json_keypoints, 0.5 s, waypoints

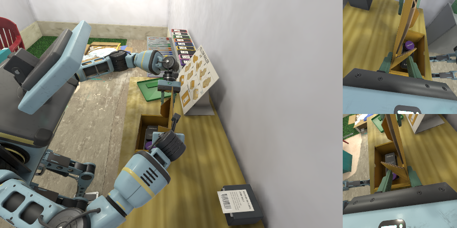R 601 -71 1014, 4 75 -66, 100 -8 -4, 41. L 619 114 1017, -10 -75 -65, -99 10 5, 39. Base. Camera 533 -545 1582, 12 72 -68, 99 -9 7
{"right": {"points": [596.6, -160.2, 1093.7, 570.7, -68.1, 1015.1, 631.2, -73.0, 1012.9]}, "left": {"points": [631.7, 204.1, 1095.4, 589.9, 117.0, 1018.4, 648.4, 111.2, 1015.8]}, "base": [0.0, 0.0, 0.000]}

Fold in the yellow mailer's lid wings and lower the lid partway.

{"right": {"points": [574.4, -157.7, 1122.2, 537.1, -77.8, 1030.5, 620.9, -85.1, 1028.7]}, "left": {"points": [609.6, 206.4, 1123.7, 558.4, 132.7, 1033.6, 642.3, 125.1, 1031.5]}, "base": [-0.1, -0.1, 0.000]}
